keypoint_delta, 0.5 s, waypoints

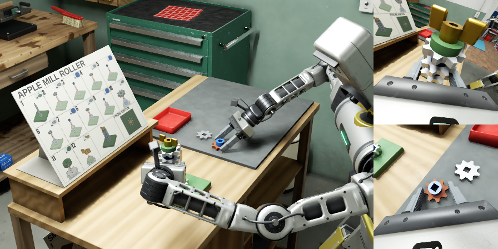R 118 979 1622, -74 65 -17, -23 -1 97, 59. L -50 814 1234, 14 31 94, 99 0 -15, 57. Base. Camera 1008, 0 49 87, 100 1 0

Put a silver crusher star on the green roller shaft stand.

R500497500503500489498500510 L501498500485501502513501497 B500500500
